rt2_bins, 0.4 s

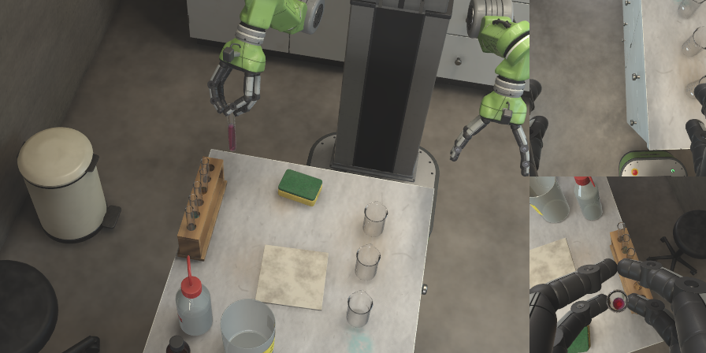R 588 -316 333, 61 -17 -78, -27 -96 0, 0, tips 18 -8 144, 18 7 144, -18 15 146, -18 -15 146. L 550 244 266, 52 -3 -85, -5 -100 0, 126, tips 18 74 147, 18 -74 147, -18 -74 147, -18 74 147. Camera 1717 15 1673, -58 -13 -80, -22 98 0

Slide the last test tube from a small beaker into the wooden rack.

0 125 89 126 128 128 121 255 128 128 128 128 128 128 128 128 128 128 128 128 128 128 128 128 128 128 0 128 128 128 128 128 128 128 128 128 128 128 128
